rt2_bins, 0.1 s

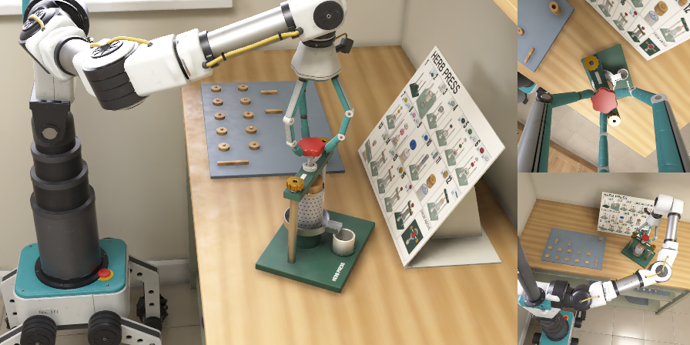R 534 -539 234, 0 0 -100, 16 -99 0, 46, tips 0 -28 198, 26 15 199, -26 14 199. Base. Camera 272 -1814 1025, 11 83 -55, 99 -12 2

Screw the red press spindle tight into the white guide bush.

0 128 128 128 128 128 86 209 128 128 128 128 128 128 128 128 128 128 128 128
